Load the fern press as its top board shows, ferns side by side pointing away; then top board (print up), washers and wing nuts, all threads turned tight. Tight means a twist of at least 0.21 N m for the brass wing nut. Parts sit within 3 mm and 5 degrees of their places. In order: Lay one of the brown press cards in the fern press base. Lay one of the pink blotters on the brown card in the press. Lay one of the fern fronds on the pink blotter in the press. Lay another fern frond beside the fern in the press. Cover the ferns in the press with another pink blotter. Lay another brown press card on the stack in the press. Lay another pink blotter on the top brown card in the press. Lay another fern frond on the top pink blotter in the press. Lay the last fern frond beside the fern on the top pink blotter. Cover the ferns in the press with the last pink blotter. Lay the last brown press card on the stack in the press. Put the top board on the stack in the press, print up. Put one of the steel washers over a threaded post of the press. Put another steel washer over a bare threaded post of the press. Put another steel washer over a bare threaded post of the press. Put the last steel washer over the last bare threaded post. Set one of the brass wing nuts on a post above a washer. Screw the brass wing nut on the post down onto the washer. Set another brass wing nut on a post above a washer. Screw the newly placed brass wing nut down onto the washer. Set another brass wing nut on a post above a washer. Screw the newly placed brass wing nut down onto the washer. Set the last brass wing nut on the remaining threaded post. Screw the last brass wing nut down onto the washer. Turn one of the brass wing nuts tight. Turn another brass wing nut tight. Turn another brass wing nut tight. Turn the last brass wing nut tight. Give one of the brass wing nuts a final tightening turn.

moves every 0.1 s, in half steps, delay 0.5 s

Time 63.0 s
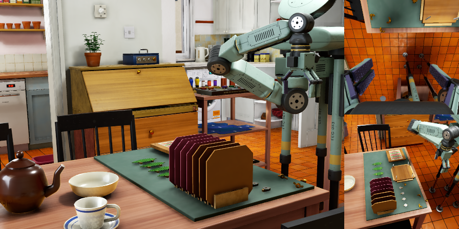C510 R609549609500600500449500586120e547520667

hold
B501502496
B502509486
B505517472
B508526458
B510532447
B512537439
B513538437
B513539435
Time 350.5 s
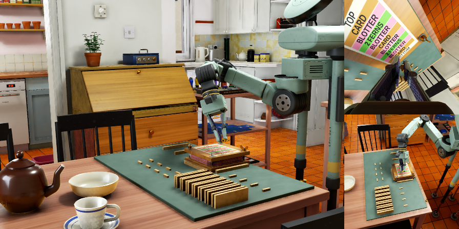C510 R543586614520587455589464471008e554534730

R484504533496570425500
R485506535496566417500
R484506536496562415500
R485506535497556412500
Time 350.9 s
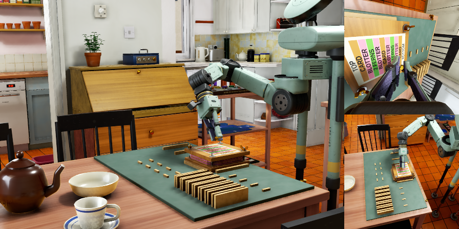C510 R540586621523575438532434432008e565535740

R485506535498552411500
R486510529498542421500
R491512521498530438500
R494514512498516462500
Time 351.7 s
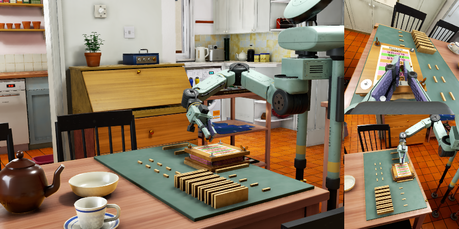C510 R533588635527542413411475461008e578540751

hold
R500504500
R500508500
R499512498
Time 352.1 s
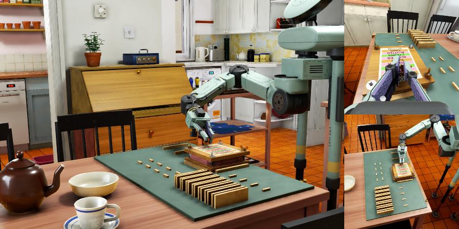C510 R533591637527537411406491468008e579542752

R499510498500502500509
R500506500
R501502502500500500500
hold
R500500500500500500505
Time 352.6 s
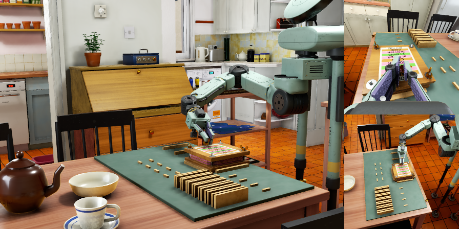C510 R533591637527537411406491467008e578542752

R500498500
R500494500500500500508
R500492500
R500490500503500500500
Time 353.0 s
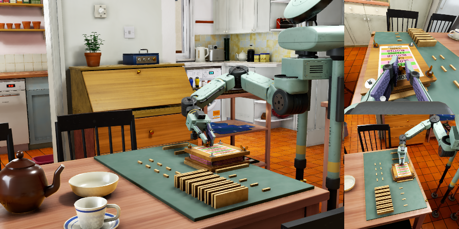C510 R533593637527537411406491468017e578543752

R500482500515500504500
R500474500526498513500e504428478
R500476497531488530500e502446482
R500484497529476545500e495482489
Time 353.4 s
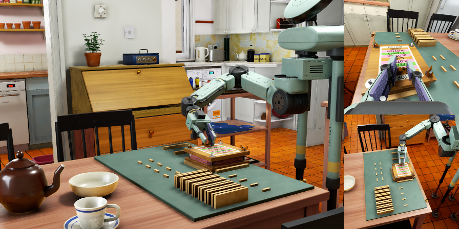C510 R533592637527537411406491468026e578543752

R498494497529462558500e484502492
R498498497527450566500e474504487
R498500494526442565500e463506482
R499500496528438561500e460496474
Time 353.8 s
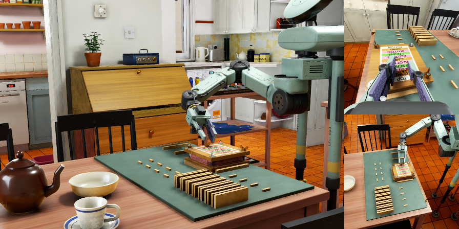C510 R533589637525546415406490467028e579534750

R499500496529434555500e453500467
R499500496531432551497e450494460
R498500494534428545497e439504455
R498500497535426539500e440496447
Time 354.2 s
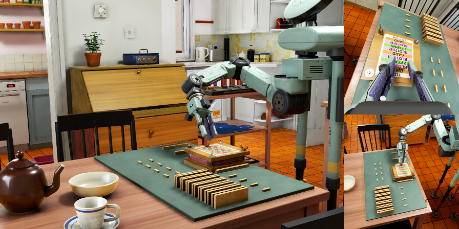C510 R533587636521571433426466441028e576532747

R499500496536424534500e439498440
R499498496538422530500e439500438
R499500496534434520500
R498504497528448512500
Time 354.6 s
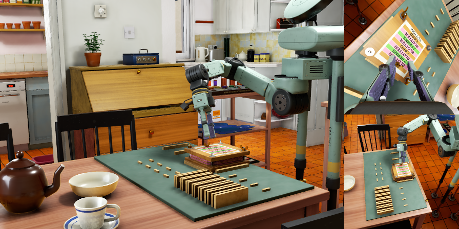C510 R532587635514589457478461411027e567532741

R500508500517468507500
R500510500507486503500
hold
hold
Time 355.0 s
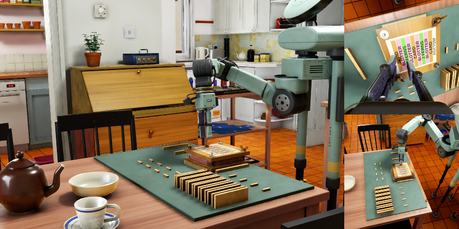C510 R532586634505599486535485408025e555532729

R502500499
hold
hold
hold
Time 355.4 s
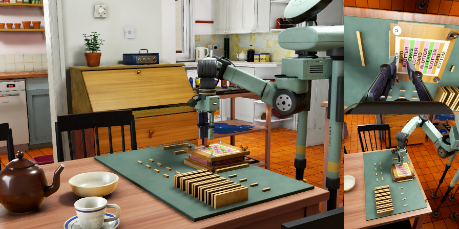C510 R532588634500600500558500419025e551530723

R500510500500488500500
R499518498500478500500
R499524498500478500500
R500522500501486502500
R500520500
R500516500500498500500
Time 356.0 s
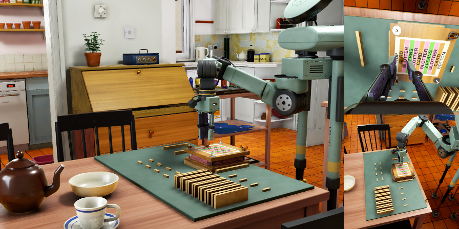C510 R532588634500600500558500419025e551530723

R500512500
R500508500
R500504500
hold
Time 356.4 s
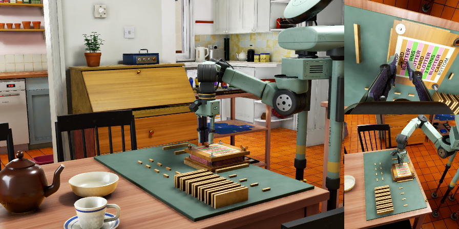C510 R532592634500600500568500427025e549533723

R500500500500500500475
hold
hold
hold
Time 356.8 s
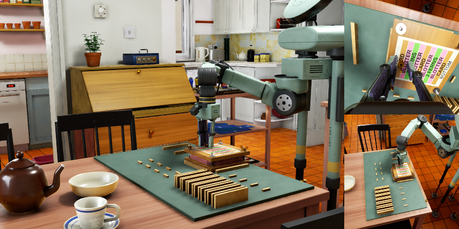C510 R532595634500600500569500428025e549535723

hold
hold
hold
hold
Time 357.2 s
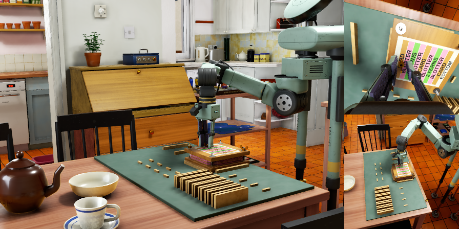C510 R532595634500600500569500428019e549535723

hold
hold
R506478505500498500500
R511456509500492500500
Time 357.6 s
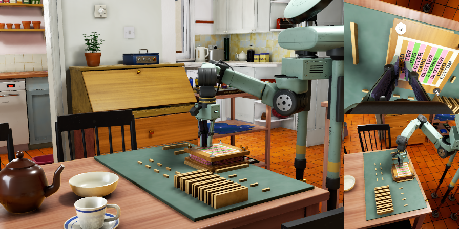C510 R532595634500600500569500428012e549535723

R512454511500472500500
R512470511500448500500
R512484511502424499500
R512492511502410499500
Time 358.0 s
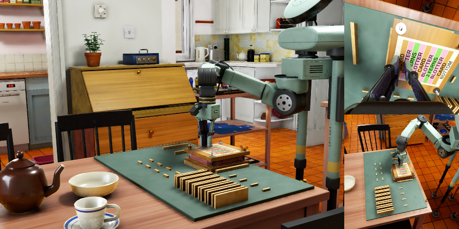C510 R532595634500600500569500428011e549535723

R512496511502398499500
R514500512500396500500e500524510
R514500512500396500500e505512511
R514498512500396500500e514492512
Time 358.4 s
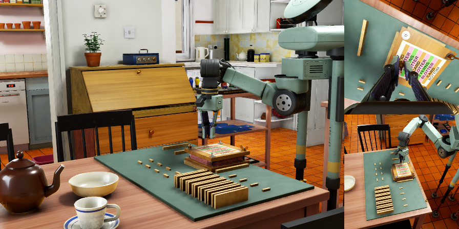C510 R534587636500600500585500447011e551534725

R512498511502394499500e507500510
R512498511500396500500e511492509
R512498511500392500500e508504511
R514498512500396500500e514494512
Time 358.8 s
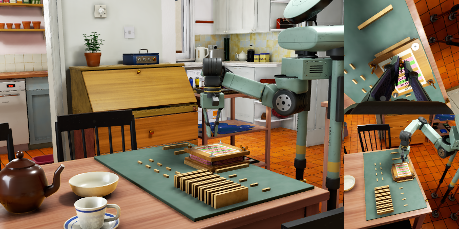C510 R537586638500600500599500515011e549540726

R512498511502392499500e506506513
R512498511502394499500e511494512
R512498511500394500500e506508508
R514498512500396500500e512498514
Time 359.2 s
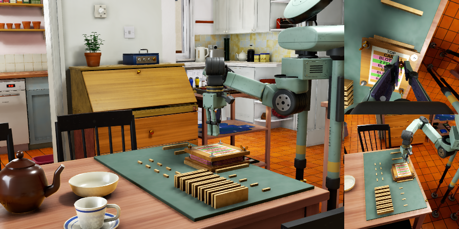C510 R540586641500600500563500578011e551540729

R512498511500396500500e511500512
R514498512500394500500e515492511
R514498512500392500500e504516509
R512498511500402500500e493534505
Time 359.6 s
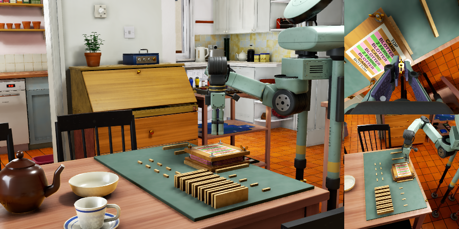C510 R542585643500600500492500600011e553540731

R506500505500434500500
hold
R500500500
hold
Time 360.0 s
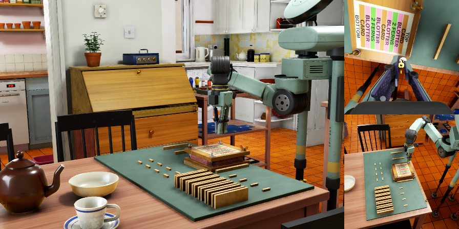C510 R545585646500600500427500569011e556540734

R500500500500500500500
hold
hold
hold
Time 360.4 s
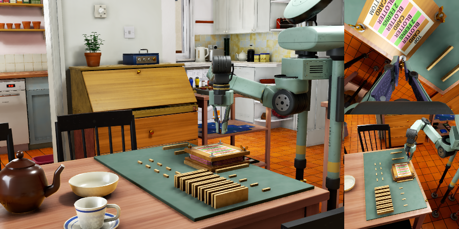C510 R546585647500600499407500536011e555545735

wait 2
R500504503
R500508503
R500510503
R498510504
R498510504
R498510504
R498510504
R498510504
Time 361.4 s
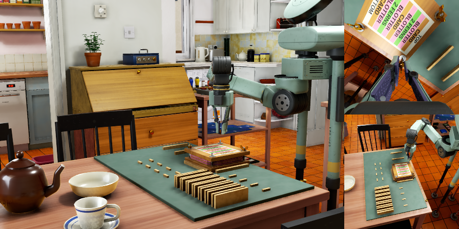C510 R546585647500600500407500537011e555545735

R500510503501500502500
R500510503
R500512503
R500512500
